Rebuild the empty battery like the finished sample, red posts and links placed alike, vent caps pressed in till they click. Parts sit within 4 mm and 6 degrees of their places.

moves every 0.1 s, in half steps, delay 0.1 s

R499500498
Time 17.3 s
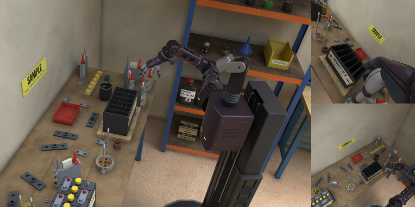C536 R523731626500600500401500489081t513490603i518589604m503590605r489590602l476588586e604717638

hold
R498500496
R497502495498500501500
R497506493496500500500e497510499
R496510491494500501500e495516498
R492512488492500502500e495518498
R491514485490498502500e492520497
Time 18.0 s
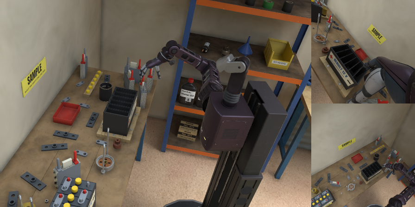C536 R522732625500600497401499489081t513490603i518589604m503590605r489590602l476588586e604719638

R489516481487498501500e492522497
R485518478487498501500e485526496
R482522475485498501500e485530496
R479522470483496501500e482532495
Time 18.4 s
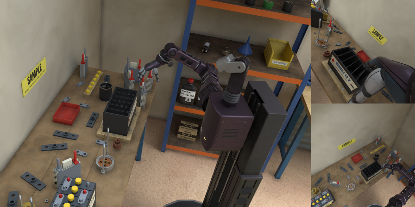C536 R520735622499599490401498488081t513490603i518589604m503590605r489590602l476588586e602723637

R477522465481494502500e484534494
R474520459482494504500e476536491
R472520454481492502500e469538490
R467518445479490503500e464538490
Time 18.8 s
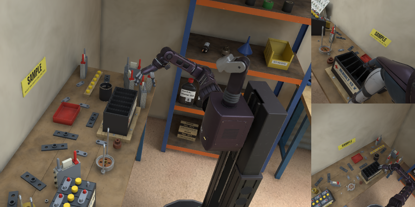C536 R516740615498597478401495485081t513490603i518589604m503590605r489590602l476588586e598729636

R464516437479488503500e459536488
R462512434479488503500e456534487
R462508427479486503500e448532484
R461504421480484505500e446530483
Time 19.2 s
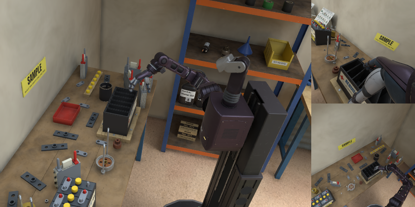C536 R509743603499594465403491479081t513490603i518589604m503590605r489590602l476588586e590736634

R460498415482482504500e441526482
R462492410484480503500e435520480
R463486407486478504500e431510479
R466482403489476505500e430506478
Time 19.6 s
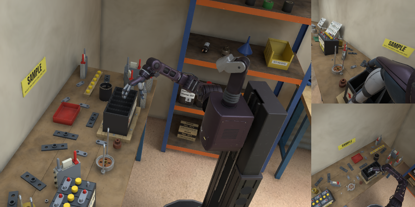C536 R502743587502589454406486468081t513490603i518589604m503590605r489590602l476588586e578740631

R469478402491476504500e427498477
R474472402493476503500e430490478
R478470402495478504500e430480478
R483470407498478505500e434476478
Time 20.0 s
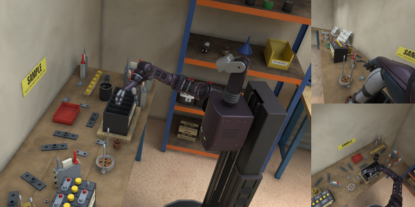C536 R496739568508586450413482454081t513490603i518589604m503590605r489590602l476588586e564739627

R487470411503478505500e434464478
R492468417507478506500e437454479
R495470423510480507500e446448483
R498472430511484506500e449444482
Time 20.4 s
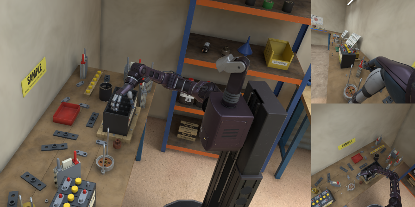C536 R493733551513587453421481441081t513490603i518589604m503590605r489590602l476588586e550733622

R498474439513486505500e457440485
R500476447516488506500e462434485
R499478456517490508500e470430488
R500480467519492507500e478434491
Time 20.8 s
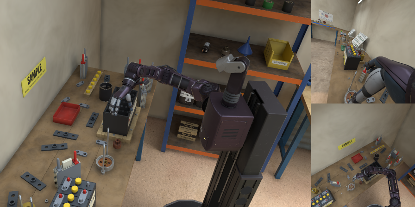C536 R492728540515592463429484432081t513490603i518589604m503590605r489590602l476588586e541721618

R498482477519496507500e481432489
R497484484519498507500
R496486491519500507500
R494486496519502507500
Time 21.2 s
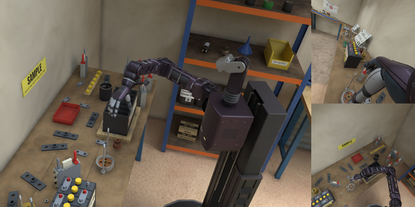C536 R491725535512596475432490428081t513490603i518589604m503590605r489590602l476588586e536709615

R493486503517504508500e509414500
R493486508517504508500e518400505
R492482515515506508500e520416504
R493486514514506507500e512448497
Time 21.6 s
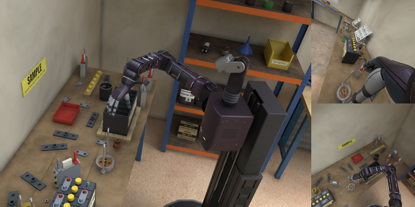C536 R489723536507599487431495428081t513490603i518589604m503590605r489590602l476588586e536696614

R492486515511508506500e513456499
R492486515511508504500e513460499
R493488514509506505500e511470499
R495490513509506505500e511474499
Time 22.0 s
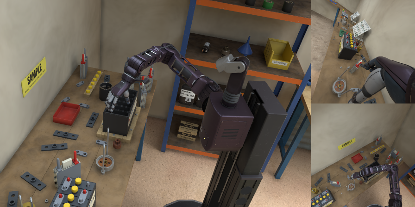C536 R488720539503600495428498431081t513490603i518589604m503590605r489590602l476588586e539687614

R497492512506504504500e509480500
R499492507505504502500e509482500
R500494504
R501496502503502501500
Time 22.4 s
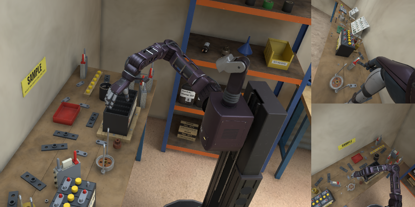C536 R486719542501600499426500433081t513490603i518589604m503590605r489590602l476588586e540683614

hold
hold
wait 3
R502498495
hold
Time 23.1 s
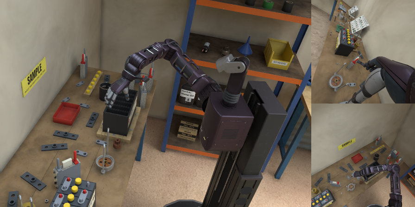C536 R486718543500600500425500434081t513490603i518589604m503590605r489590602l476588586e541682614

hold
hold
hold
R504492498e501492502
R504476498e501476502
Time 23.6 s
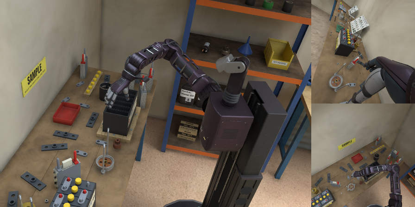C536 R486718543500600500425500434081t513490603i518589604m503590605r489590602l476588586e541682613

R503458496e501458502
R503446496e503450501
R501440497e502450499
R502446499e503454501
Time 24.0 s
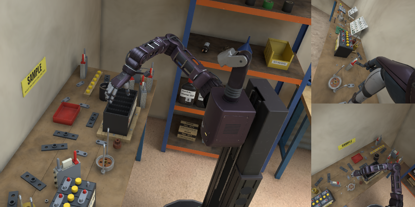C536 R487710542500600500425500434081t513490603i518589604m503590605r489590602l476588586e541675613

R501452497e501456502
R501458497e501456502
R501466497e499460503
R504480498e502474504
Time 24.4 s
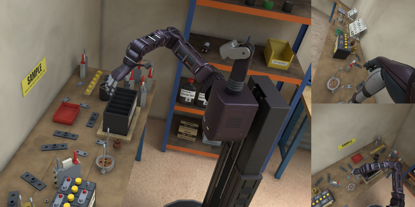C536 R486700542500600500425500434081t513490603i518589604m503590605r489590602l476588586e541666613

R504494498
hold
hold
hold
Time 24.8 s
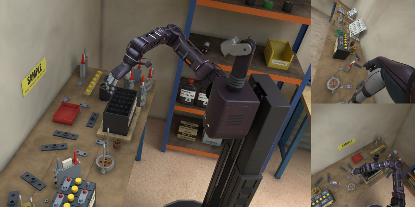C536 R487699543500600500425500434081t513490603i518589604m503590605r489590602l476588586e541663613

hold
B500502499
B501508495
B503517488
B505527481
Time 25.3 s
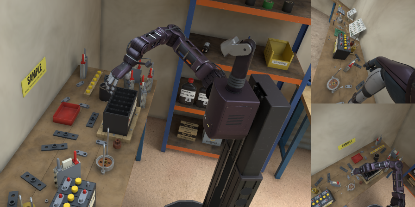C536 R487699542500600500424500435081t513490603i518589604m503590605r489590602l476588586e541662613

B506536474
B508545468
B510553463
B511559459
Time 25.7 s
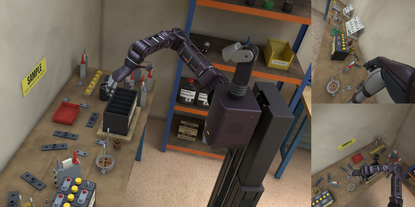C536 R487699536500600500420500441081t513490603i518589604m503590605r489590602l476588586e546662603

B512564455
B514568452
B514571450
B514571450
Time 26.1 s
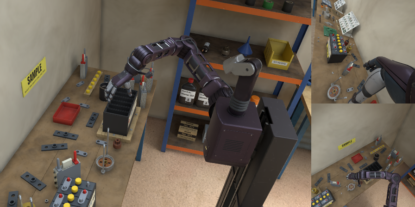C536 R487699525500600500413500452081t513490603i518589604m503590605r489590602l476588586e554662585

B514571450
B514571450
B513568452
B512562456
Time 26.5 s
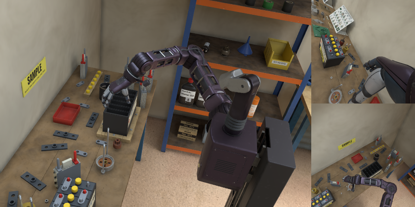C536 R486699514500600500406500465081t513490603i518589604m503590605r489590602l476588586e561663564

B511556460
B510550465
B508542471
B506534476
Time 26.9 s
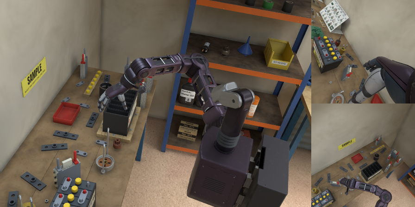C536 R483699505500600500403500475081t513490603i518589604m503590605r489590602l476588586e563663546

B504525482
B502515489
hold
hold
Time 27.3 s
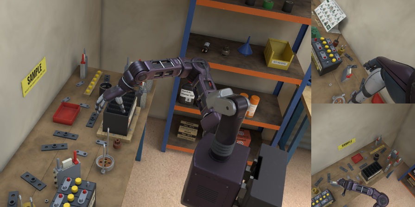C536 R481699501500600500402500480081t513490603i518589604m503590605r489590602l476588586e564663537

hold
hold
hold
hold
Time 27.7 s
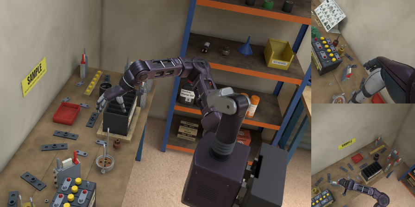C536 R482699502500600500402500479081t513490603i518589604m503590605r489590602l476588586e564663537

hold
hold
R472522493500514500500t500502501i500498501m500498500r500498500l500498501
R443544487500530500500t500512501i500488501m500488500r500488500l500491504
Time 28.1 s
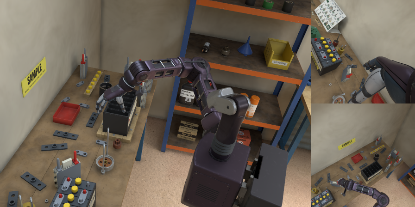C536 R482699502500600500402500480081t513490603i518589604m503590605r489590602l476588586e564663537

R421558482500538500500t500511501
R414560481500542500500t500513500i500488500m500488500r500489500
R415558483501542502500t500511500i500490500m500488500r500488500l501491503
R415560483501542502500t500512500i500488500m500488500r500488500l501482502
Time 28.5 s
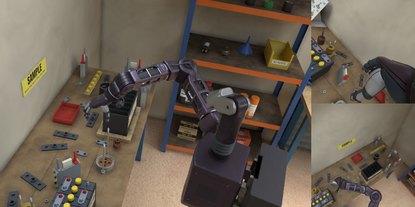C536 R467710499501600500400501505061t513503604i518575605m503577605r490577602l476579590e551663532

R419562483501542502500t500514500i500489500m500488500r500488500e413516446
R420566485501544502500t500507500m500492500l500494500e414520439
R426570484501542502500t501510498i500496499m500497499r500495500l500499500
R431576486501542502500t500502500i500496500m500496500r500496500l500499500
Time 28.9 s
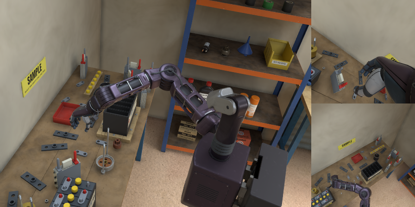C536 R451722497501600499406501533035t513516605i518563605m503563605r490564602l477564592e534665522

R441584488503542501500i500499500m500499500
R451590490503542501500t501513497i500492498m500495499r500498500
R464592490501542502500t500501500i500499500m500498500
R474590492501540502500t501511497i500493499m500496499e458560444
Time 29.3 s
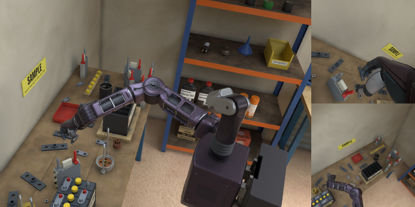C536 R439739495501600500418501557023t513523603i518558604m503560605r490561602l477562592e520675510

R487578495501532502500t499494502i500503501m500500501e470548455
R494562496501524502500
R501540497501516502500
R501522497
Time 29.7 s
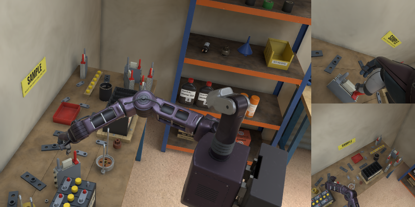C536 R437754494500600499431501573026t513521604i518559605m503559605r490560602l477562592e514685501

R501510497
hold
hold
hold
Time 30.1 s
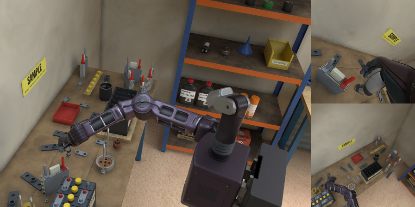C536 R437756494500600500433500574028t512520605i518560605m503559605r490560602l477562592e513688499

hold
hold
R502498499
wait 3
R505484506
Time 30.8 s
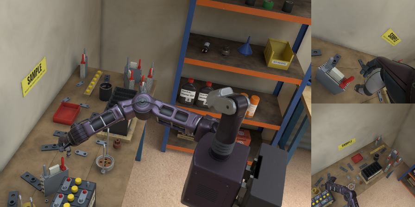C536 R437756494500600500433500574028t512520605i518560605m503559605r490560602l477562592e513688500

R509470514
R513462527
R515468533
R511480524
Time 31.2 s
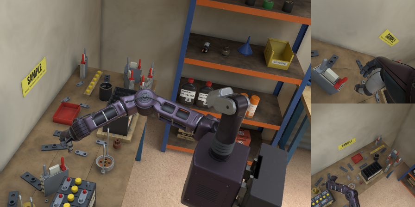C536 R439750499500600500433500574028t512519605i518560605m503559605r490560602l477562592e516684504

R506492508
hold
hold
hold
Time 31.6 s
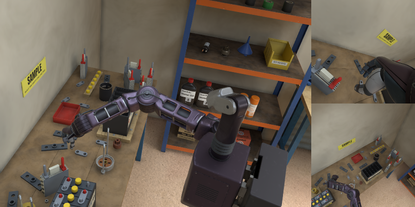C536 R439749500500600500433500574028t512519605i518560605m503559605r490560602l477562592e517683506

B500501500
B503509500
B507524499
B511539499
B513547499
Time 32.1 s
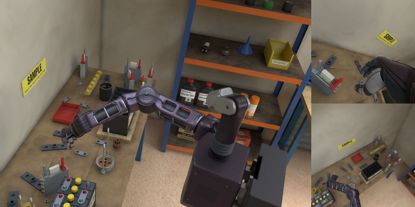C536 R438749499499600499433500574028t512519605i518560605m503559605r490560602l477562592e514683502

B514548499
B511539499
B507524500
hold
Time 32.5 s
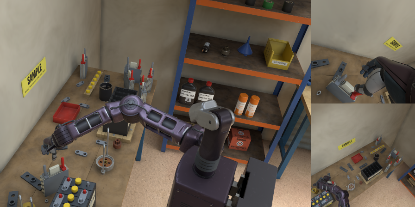C536 R423749481500600500433500574028t512519605i518560605m503559605r490560602l477562592e501683486

hold
hold
hold
hold
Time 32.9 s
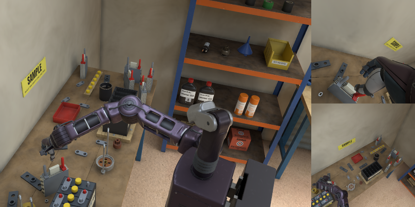C536 R424749482500600500433500574028t512519605i518560605m503559605r490560602l477562592e501683486

hold
hold
hold
hold
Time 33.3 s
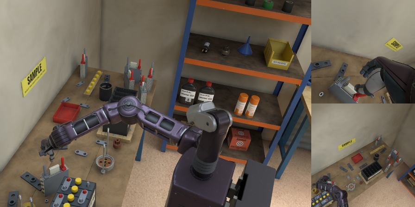C536 R423749481500600500433500574028t512519605i518560605m503559605r490560602l477562592e501683486

hold
hold
R505510506
R510520517
R512526516500502500500
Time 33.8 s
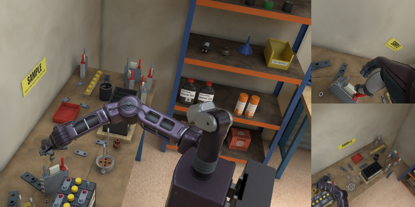C536 R424749482500600500433500574028t512519605i518560605m503559605r490560602l477562592e501684486

R509524509
R505518502
R502512499
R501508497
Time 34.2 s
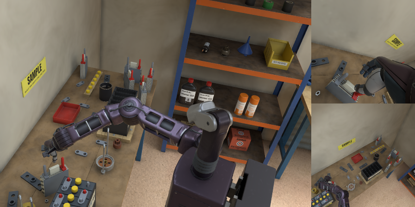C536 R425754484500600500433500575028t512519605i518560605m503559605r490560602l477562592e502686488

R501506497
hold
hold
hold
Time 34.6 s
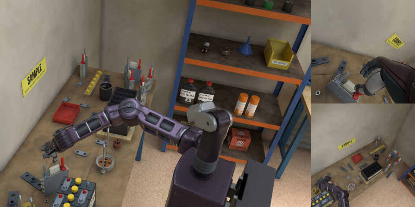C536 R425756484500600500433500575028t512519605i518560605m503559605r490560602l477562592e502687488

R500516496502500499500
R500536496
R500552496e496544491
R501552497e499546494
R503550496
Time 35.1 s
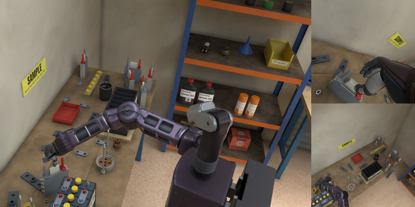C536 R425762484500600500433500575028t512519605i518560605m503559605r490560602l477562592e501692487

R503544496
R503538496
R501528497
hold
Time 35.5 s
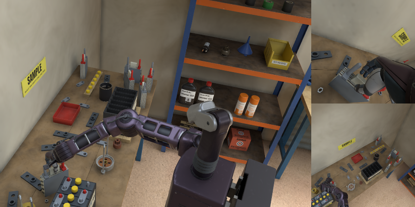C536 R425771484500600500433500575028t512519605i518560605m503559605r490560602l477562592e501699485

R501504497
hold
hold
Rt500507500i500496500m500495500r500495500l500495500
hold
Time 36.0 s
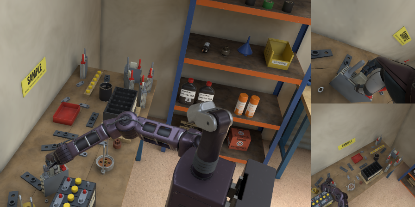C536 R425773484500600500433500575028t512520605i518560605m503559605r490560602l477562592e501700484

Ri500496501m500494500r500495500l500495500
Rt500506499i500496500m500494499r500494500l500495500
Rt500505500i500495500m500494500r500495500l500495500
Rt500505500i500493500m500495500r500494500l500495500
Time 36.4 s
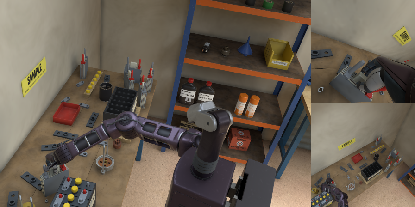C536 R425773484500600500433500575013t513528605i518555606m503552605r490553602l477555592e501700484

Rt500504500m500501500r500494500l500495500
Rt500499500i500494500r500494500l500495500
Rt501510497i500495498m500496498r500498499l500494500
Rt503525489i499488495m500491497r501495498
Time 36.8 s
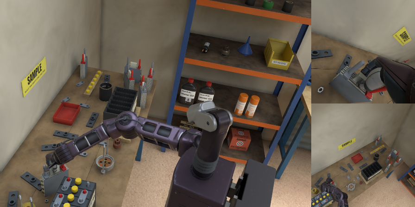C536 R425773484500600500433500575011t512528605i518550606m503552605r489549603l477549592e501700484

Rt505538478i499482491m501488495r501494497
Rt506539476i499480490m501488495
R501496497i500479490
R501494497t506537477r501493497
R501488497500498500500
R501476497500494500500
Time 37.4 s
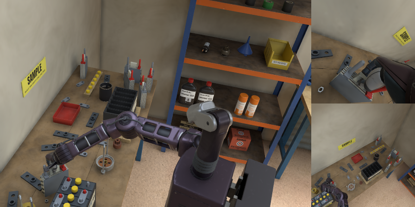C536 R425773484500600500433500574006t513531604i515549605m504550605r489549603l477545592e501700484

R501460497501488502500
R500442496501482502500
R502424495501474502500t502536477i502476488m500489494r500499500e514446531
R504414494500466500500t500534478i502475487m500489494
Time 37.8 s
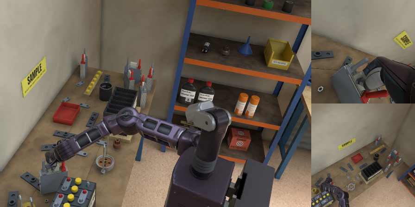C536 R425768484500600500428500569004t517533604i514552606m504548605r490544601l477545592e502697488

R506412493500462500500
R506414489500460500500t498533479i501474487
R507412486500458500500
R509412481500458500500
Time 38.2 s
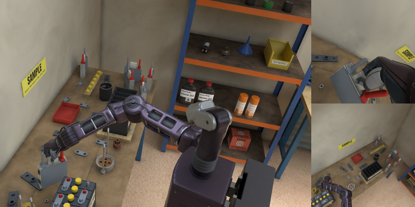C536 R426753483500600501413500550004t518533604i516552606m503548605r490545601l477545592e506686495

R511414477500458500500t497534478r500499500e524458522
R513416472500458500500e521458517
R515420466498458501500e520464515
R517422461498458501500t496534479i500474487r500498499e519466513
